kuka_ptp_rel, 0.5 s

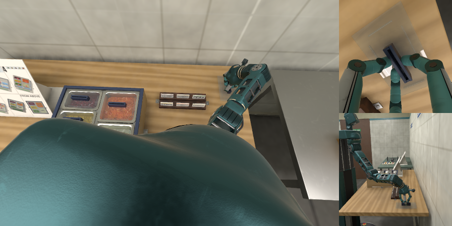R joints 11 42 56 43 -77 108, 654 -26 27, 12 6 -99, -54 -84 -12, 17, tips 0 -16 150, 17 10 151, -13 7 150. Torso joints 644. Base. Camera 82 29 716, 35 20 -91, 49 -87 0

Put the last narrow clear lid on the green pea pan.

PTP_REL {A1 -0.08, A2 -0.10, A3 3.75, A4 -0.53, A5 -2.62, A6 2.56}
GRIP(1.4)
SET_thumb({thumb_x 0.0, thumb_y 1.0, thumb_z -1.0})
SET_index({index_x -0.1, index_y -0.1, index_z -1.0})
SET_middle({middle_x 0.6, middle_y -1.1, middle_z -0.2})
